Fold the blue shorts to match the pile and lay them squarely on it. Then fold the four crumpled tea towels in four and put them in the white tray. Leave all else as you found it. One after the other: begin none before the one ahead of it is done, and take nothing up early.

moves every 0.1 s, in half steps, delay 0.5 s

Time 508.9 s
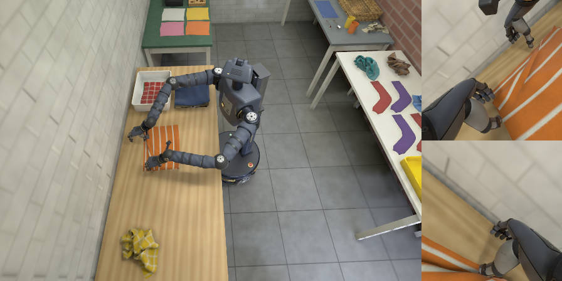C558 R369841468484599498402484485073t515503625i521590625m504591625r487591622l473589609e433776545 L408841417488599500599512493030t515477624i521432625m504431625r488431622l472431609e516794398

R500500527496478512500e497496550 L545500509502504505500t500498500i500501500m500501500
R503500526494478513500 L545502509502504505500t500495499i500503500m500502500
R506500523494478513500 L543506508t501491497i499506498m500503499
R508504524493478510500 L543508508501502503500t500501500i500499500m500499500
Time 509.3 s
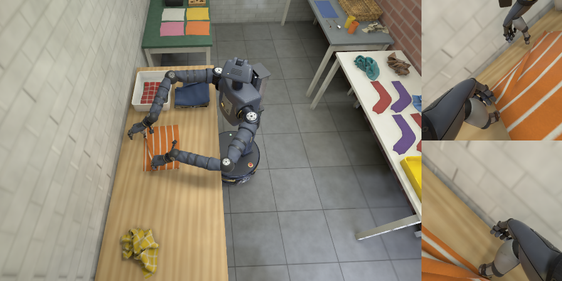C558 R369839473477597493407476472073t515503625i521590625m504591625r487591622l473589609e431773557 L416840419485599501598515491018t515470624i521437625m504437625r488437622l472435609e525793392

R508504524493478510500 L543510508502502505500
R513506524492478512500 L545514509502504505500
R513508522492478512500 L545514509500504504500
R511506519494482508500 L537514507501502503500t500501501
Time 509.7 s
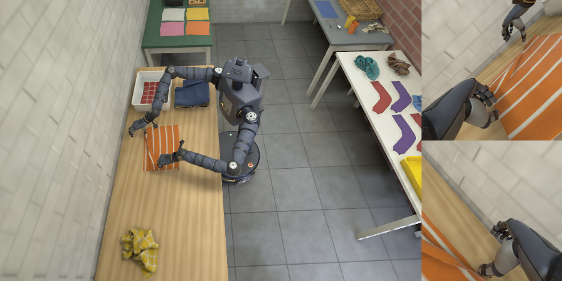C558 R369839478470594485416466458073t515503625i521590625m504591625r487591622l473589609e431774569 L425841421481598502597519489013t515467624i521439625m504439625r488437622l472435609e534794388

R506506514497488505500 L526510506
R504504506498494504500 L514506503
L504502500500500500500
hold
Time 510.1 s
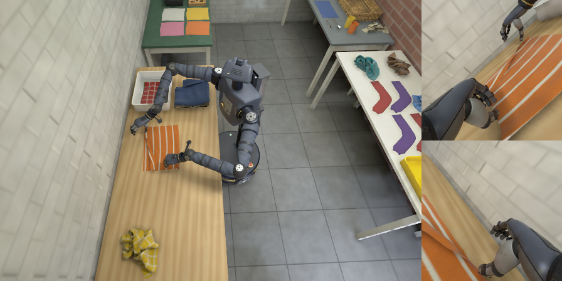C558 R371840483465590475427457447073t515503625i521590625m504591625r487591622l473589609e432779580 L435843423477597503596523487015t515468624i521438625m504438625r488437622l472435609e544796386

L500500500
R499498502
R499498506 L498500504500502500500 B500500502
R498500508 L496500504 B500500504
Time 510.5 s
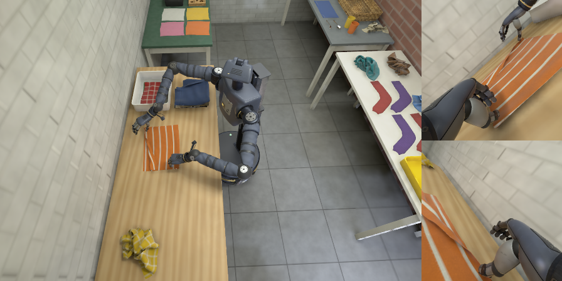C558 R373841485464588470433453443073t515503625i521590625m504591625r487591622l473589609e432781584 L439845424476597503596524487016t515468625i521438625m504438625r488437622l472435609e547797385

R498500508 L495500506 B500500508
R497500510500502500500 L494500508500502500500 B500500511
R499500515500504500500 L491500509 B500500514
R497500523500504500500e504494515 L487500513500504500500e483494503 B500500516
R493500532500504500500 L483498521500506500500 B500500519
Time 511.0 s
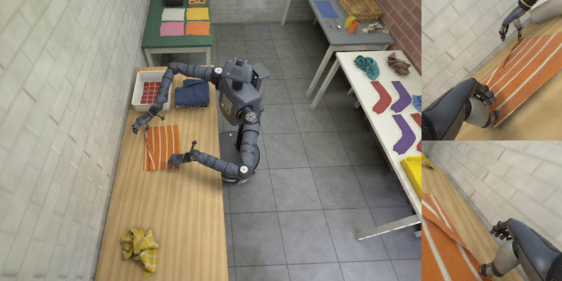C558 R372841485464588470433453443073t515503625i521590625m504591625r487591622l473589609e432781585 L439845424476597503596524487016t515468625i521438625m504438625r488437622l472435609e547797385

R492498538500506500500 L480498526499506502500 B500500521
R492500543500508500500 L478500527500506500500 B500500522
R490500547500508500500 L474500530500508500500 B500500522
R488500552500508500500 L471500532500508500500 B500500523
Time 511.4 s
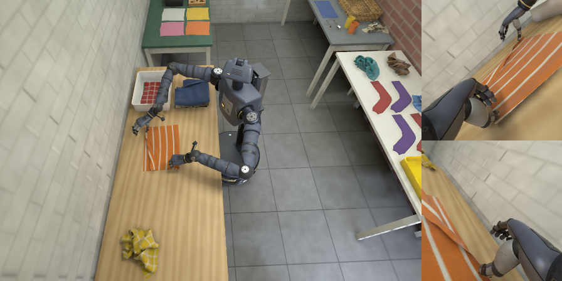C558 R373841482465588469434453441073t515503625i521590625m504591625r487591622l473589609e430781582 L441845422476597503596524489016t515468625i521438625m504438625r488437622l472435609e550797385

R488500555500508500500 L470500534500508500500 B500500523
R488500555500508500500e512498539 L470498534500508500500 B500500522
R488500555500510500500e513492538 L470500534500510500500 B500500521
R489500553500510500500 L471500535499510502500e464498509 B500500520
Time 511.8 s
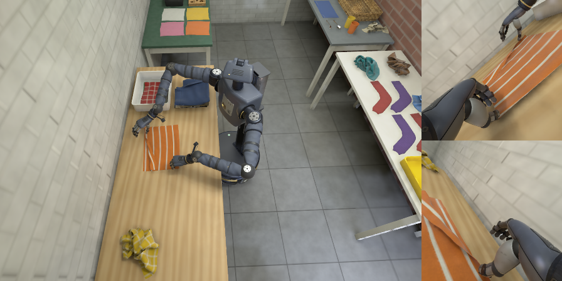C558 R374841479465588469435453441073t515503625i521590625m504591625r487591622l473589609e428781581 L443845420476597502596524490016t515468625i521438625m504438625r488437622l472435609e552797387

R490502551501508498500 L473500531499508502500 B500500519
R489498548500506500500 L474496530502506501500 B500500517
R491500545500506500500 L477502529500506500500 B500500514
R491500540500506500500 L476500526500506500500 B500500511
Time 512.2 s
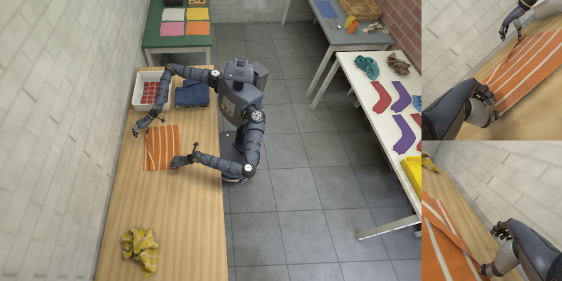C558 R374841479465588468435453441073t515503625i521590625m504591625r487591622l473589609e427781581 L443845420476597502597524490016t515468625i521438625m504438625r488437622l472435609e553798389

R492500534500506500500 L479500523500506500500 B500500508
R495500529500506500500 L485498517500506500500 B500500505
R496500522 L488498514
R497500519500502500500 L490500511500502500500
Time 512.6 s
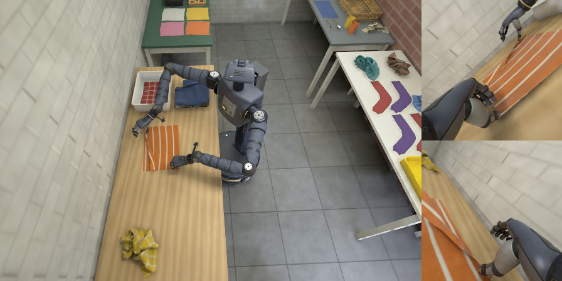C558 R374841480465588468435453441073t515503625i521590625m504591625r487591622l473589609e426781583 L442845421476597502596524490016t515468625i521438625m504438625r488437622l472435609e553798390

R497500514500502500500 L494500508500502500500
R498500508 L496500504
hold
hold
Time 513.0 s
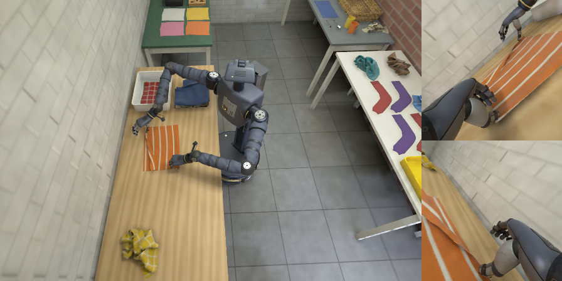C558 R373841483465588469433453442073t515503625i521590625m504591625r487591622l473589609e427782585 L440845423476597503596524487016t515468625i521438625m504438625r488437622l472435609e551798392

L500502500
R502510496 L494510499
R502520492 L487518500
R501524489 L487522500
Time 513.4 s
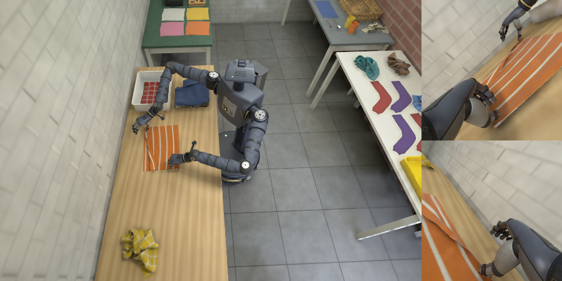C558 R372841485464588469433453443073t515503625i521590625m504591625r487591622l473589609e428782587 L439845424476597503596524486016t515468625i521438625m504438625r488437622l472435609e549798392

R500520491 L488522501
R500514491 L494516499
R502508492 L498510499
hold
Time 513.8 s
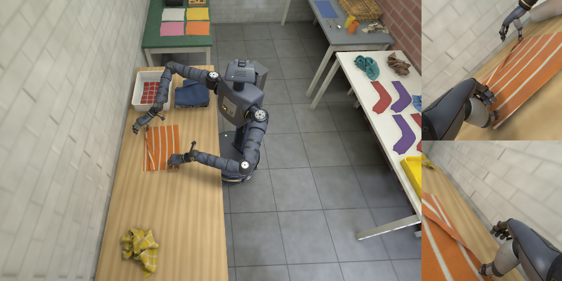C558 R373843485464588469433453443073t515503625i521590625m504591625r487591622l473589609e427783586 L438847424476597503596524486016t515468625i521438625m504438625r488437622l472435609e548799393

R501500498
R500500500
hold
hold
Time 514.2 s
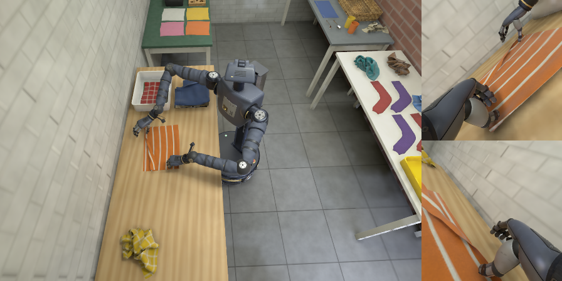C558 R373846483464588469433453443073t515503625i521590625m504591625r487591622l473589609e426785584 L436851424476597503596524486016t515468625i521438625m504438625r488437622l472435609e546801394

hold
L500500500
L500502500
hold
R500500500
hold
L500502500
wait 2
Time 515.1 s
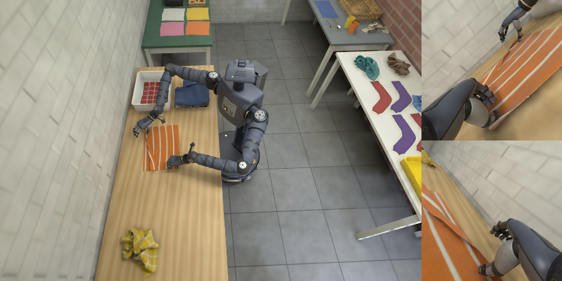C558 R373846483464588469433453443073t515503625i521590625m504591625r487591622l473589609e426785583 L436851424476597503596524486016t515468625i521438625m504438625r488437622l472435609e546801394

hold
R500500496
R499500488 L500502500
R499500479
R499500475
R500500473
R500500473
R500500473 Lt499501499
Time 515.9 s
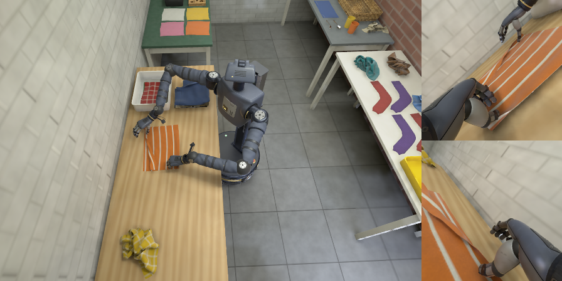C558 R372846481464588469433453443073t515503625i521590625m504591625r487591622l473589609e426785582 L436851424476597503596524486015t515468624i521438625m504438625r488437622l472435609e546801394

R502500474
R502500474
R502500474e492494471 Lt500501500
R504500475 Lt500501501
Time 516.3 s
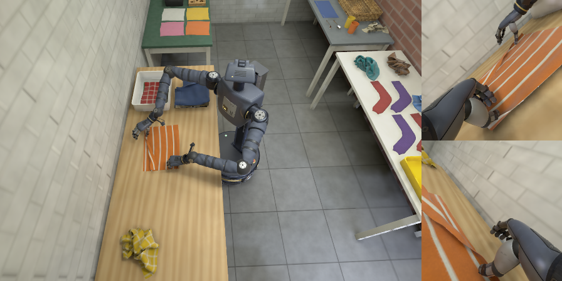C558 R372846476464588470433453443073t515503625i521590625m504591625r487591622l473589609e424785577 L436851424476597503596524486015t515468624i521438625m504438625r488437622l472435609e546801394

R504500473500498500500t501500500
R504500475500496500500 L500502500
R506500474500496500500
R506500474500496500500
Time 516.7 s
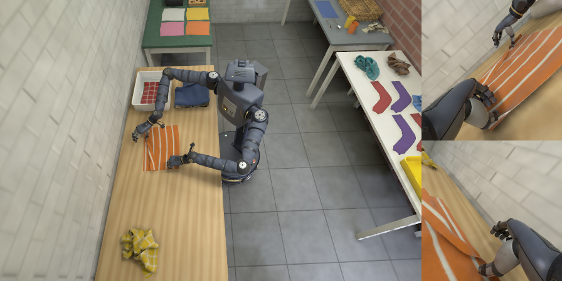C558 R373847471464588469433453443073t514503625i521590625m504591625r487591622l473589609e423785572 L436851424476597503596524486016t515469623i521438625m504438625r488437622l472435609e546802394

R504500473
R504500475500498500500
R504500475500498500500 L500502500t500501501
R504500473500496500500
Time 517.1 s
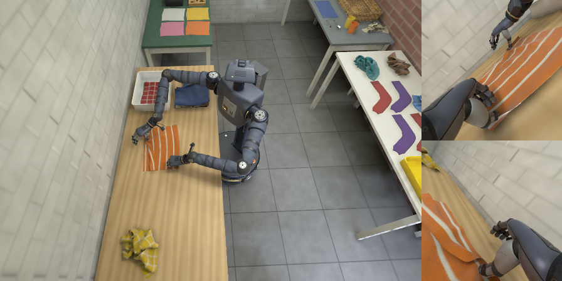C558 R374846465465588469434453441073t515503625i521590625m504591625r487591622l473589609e422784568 L436851424476597503596524486016t515468624i521438625m504438625r488437622l472435609e546802394

R504500473
R504500473500496500500
R504500475
R504500475500496500500 Lt500502500
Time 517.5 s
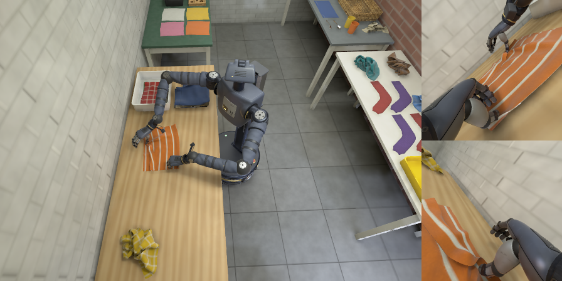C558 R375846460466588468435453440073t515503625i521590625m504591625r487591622l473589609e422785563 L436851424476597503596524486016t515468624i521438625m504438625r488437622l472435609e546802394

R504500475e497494474
R504500475500498500500
R504500473
R504502473500498500500
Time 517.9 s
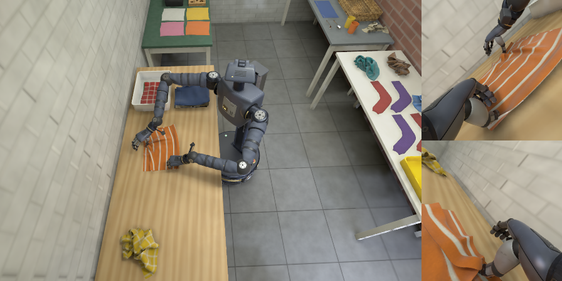C558 R376846453467588467437453438073t515503625i521590625m504591625r487591622l473589609e421785558 L436851424476597503596524486015t515468625i521438625m504438625r488437622l472435609e546801394

R504500475
R504500479500498500500
R503500486
R502500492
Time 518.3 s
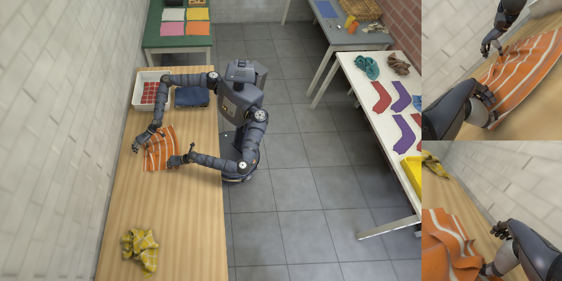C558 R377846448467589467438453437073t515503625i521590625m504591625r487591622l473589609e421784553 L436851424476597503596524486016t515468624i521438625m504438625r488437622l472435609e546802394

hold
hold
hold
R498494508t500508500i500491500m500492500r500492500l499494500
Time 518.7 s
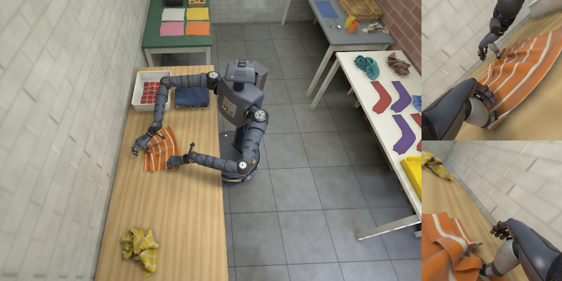C558 R378847444468589467439454436073t515503625i521590625m504591625r487591622l473589609e421785549 L436851424476597503596524486016t515468624i521438625m504438625r488437622l472435609e546802394

R496488518t500511500i500487500m500488500r500488500l499492500
R491478527504500496500t500511500i500489500m500488500r500489500l500492500
R491472531509502491500t500503500m500495500r500495500
R489468530513504487500t500503500m500497500r500498500 Lt501502500
R490472529517504484500t500501500i500499500m500499500r500496500l500496500
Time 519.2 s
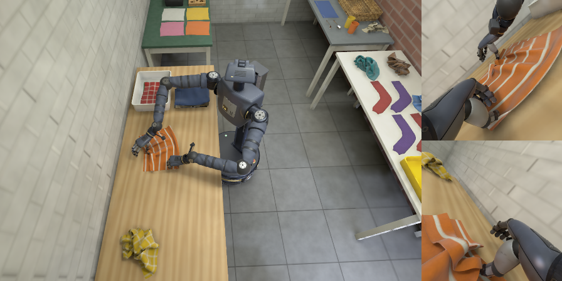C558 R378846444468589467439454436070t515504625i521589625m504590625r487590622l473588609e421785550 L436851424476597503596524486016t515468624i521438625m504438625r488437622l472435609e546802394

R489480526517504484500t500510498i500494499m500496499r500499500l500500499e506452496
R490492529517504484500t500502500i500498500m500499500l500501500e504476502
R489500530515504483500i500501500l500502500e502490505
R490502529515504483500e500498504 Lt500502501
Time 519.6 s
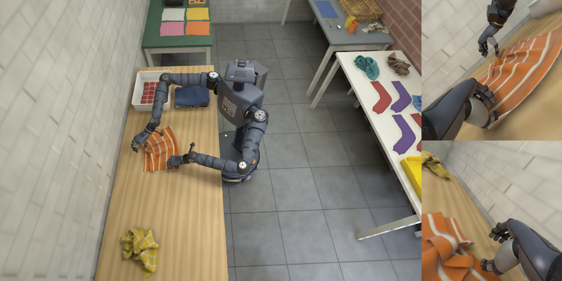C558 R376841451473592472435461435051t515513625i521578625m504579625r487579622l473580609e421777553 L436851424476597503596524486016t515469624i521438625m504438625r488437622l472435609e546802394

R488504528515504483500m500501500e498508504
R488510528516504481500
R488516530518504482500
R487518527515504483500
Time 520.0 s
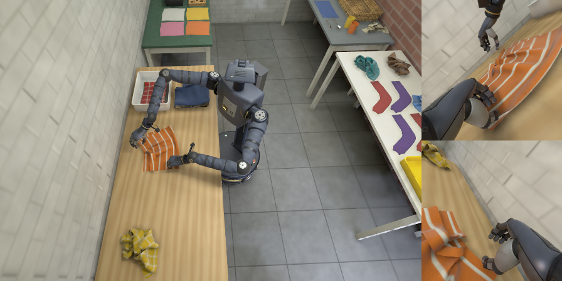C558 R374839458485598485429479433045t515517624i521576625m504577625r487578622l473580609e422770554 L436851424476597503596524486016t515469624i521438625m504438625r488437622l472435609e546802394

R488518523512502486500
R494514517509502491500
R498508508
R499504502503500499500
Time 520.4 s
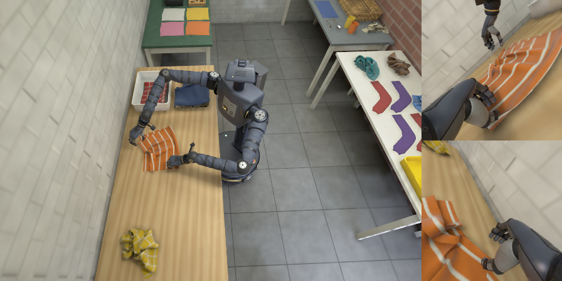C558 R372841464496600496426494433047t515516625i521577625m504578625r487578622l473580609e422771553 L436851424476597503596524486016t515468624i521438625m504438625r488437622l472435609e546801394

hold
L500500500
hold
R500502500501502498500 L500502500
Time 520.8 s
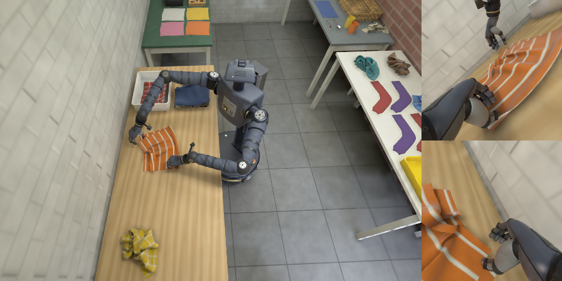C558 R371844468503600503425504435047t515516625i521577625m504578625r487578622l473580609e422773552 L436851424476597503596524486016t515468624i521438625m504438625r488437622l472435609e546801394

R500506500
R501512498502504496500
R499516497503506495500
R499516497503506495500
R501516498504504496500
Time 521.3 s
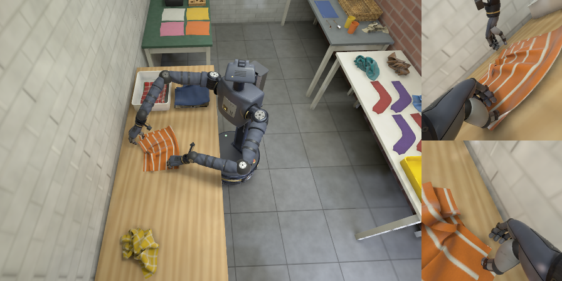C558 R371844468504600504424505435047t515516625i521577625m504578625r487578622l473580609e422773551 L436851424476597503596524486016t515468624i521438625m504438625r488437622l472435609e546801394

R500516500504506496500
R500516500503506495500
R500514500502504496500
R501510498504502497500
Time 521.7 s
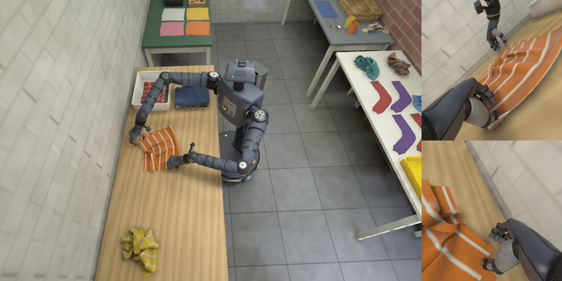C558 R371847467507600505422509438047t515516625i521577625m504578625r487578622l473580609e422774549 L436851424476597503596524486016t515468624i521438625m504438625r488437622l472435609e546801394

R501506498
hold
hold
Rt500503500i500499500m500499500r500498500l500498500
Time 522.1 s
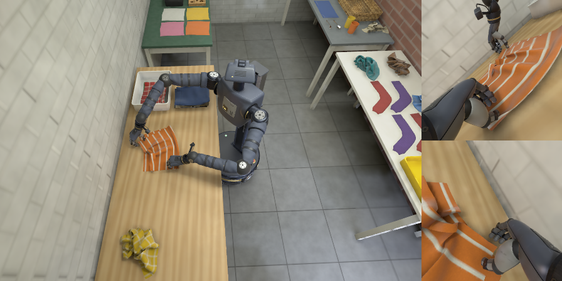C558 R371851468511599507420513441047t515516625i521577625m504578625r487578622l473580609e422776547 L436851424476597503596524486016t515468624i521438625m504438625r488437622l472435609e546801394

Rt501510499i500496500m500498500
Rt500504499i500498500m500499500l500498500 Lt500503500
Rt501510498i500494499m500496499
Rt500499500i500500501m500499500r500497500l500497500
R502500501t500505500i500497500m500498500
Rt499498501m500498500r500496500l500497500
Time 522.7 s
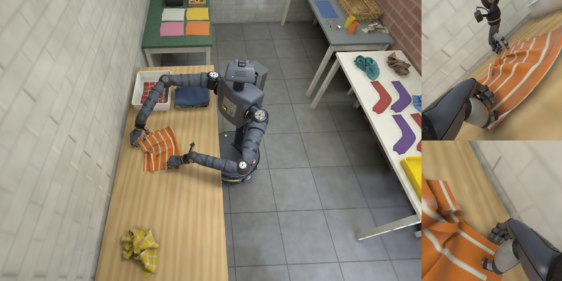C558 R371851467512599508420514441045t515517625i521577625m504577625r487577622l473579609e422777546 L436851424476597503596524486016t515468624i521438625m504438625r488437622l472435609e546801394

R501500503t500504500i500496499m500498500r500497500l500497500
Rt501513497i500492498m500496499
Rt500501500i500500501m500500501 Lt501502501
Rt500506499i500497500m500498500r500497500l500497500
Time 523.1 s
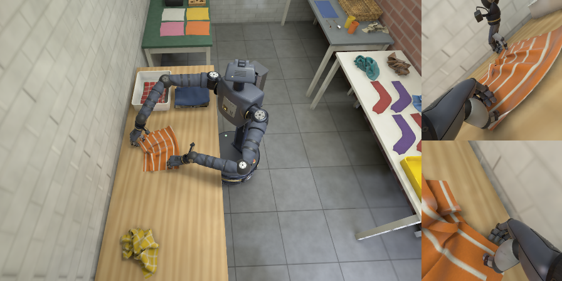C558 R371851467512599508420514441035t516524624i521573626m504575625r487574622l472576609e422776546 L436851424476597503596524486016t515469624i521438625m504438625r488437622l472435609e546802394

R501502498t499492502i500501501m500498501 Lt501501501
R503502499t500501500i500498499m500498499r500495500l500495500
Rt501510497i500494499m500496499r500495500l500495500
Rt500499500i500501500m500499500
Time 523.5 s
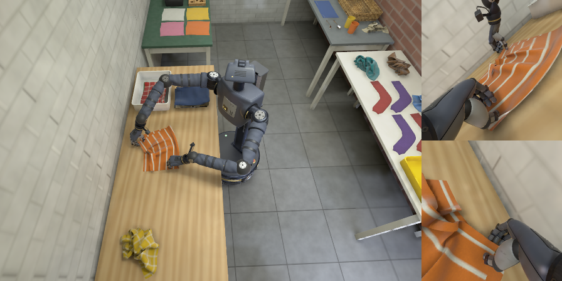C558 R371851468511599508420514441022t516533622i521567624m504571625r487571622l472573609e422776546 L436851424476597503596524486016t515469624i521438625m504438625r488437622l472435609e546802394

Rt500507499i500496500m500497500
Rt499495502i500500501m500498501
R501500503i500498501m500496501
Rt500499500i500499500m500499500r500497500l500497500
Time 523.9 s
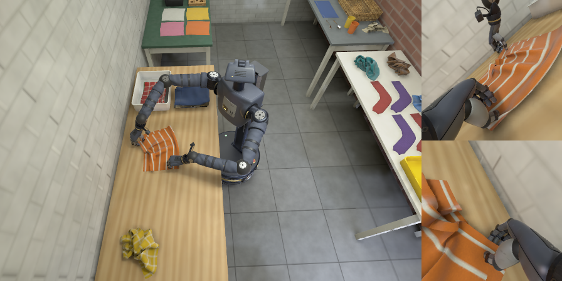C558 R372851468512599508420514441021t516531623i521566624m504569625r487567622l472569609e422776546 L436851424476597503596524486016t515469625i521438625m504438625r488437622l472435609e546801394

Rt501511497i500494498m500496498r500496500l500496500
Rt500498501i500499500m500498500r500500499l501500500
R501502498t500498501m500499500r500497500l500497500
Rt500504499i500497500m500498500r500497500l500497500
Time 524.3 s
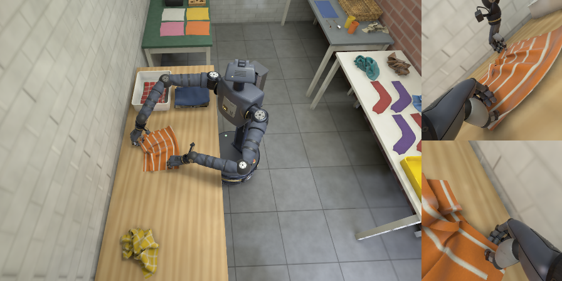C558 R372851468511599508420514441017t515534623i521564625m504567625r487565622l472567609e422776546 L436851424476597503596524486016t515468625i521438625m504438625r488437622l472435609e546801394

Rt500501500i500499500m500499500r500497500l500497500
Rt501510497i500495498m500497499r500498500l500498500 Lt500502500
Rt499497502i500499501m500498501r500501500l501500500
R502500501t500501500i500499500m500499500r500498500l500498500
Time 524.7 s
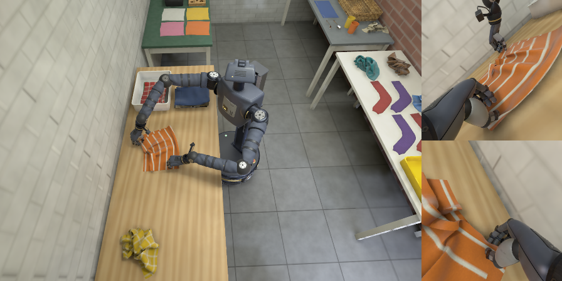C558 R372851468511599508420514441014t515534624i521562625m504564625r487562621l473564609e422776547 L436851424476597503596524486016t515468625i521438625m504438625r488437622l472435609e546801394

Rt501510496i499494498m500497499l500498500
Rt500501500i500499500m500499500r500497500l500497500
Rt499495502i500502501m500499501r500502500l500502500
Ri500504501m500502501r500498500l500499500
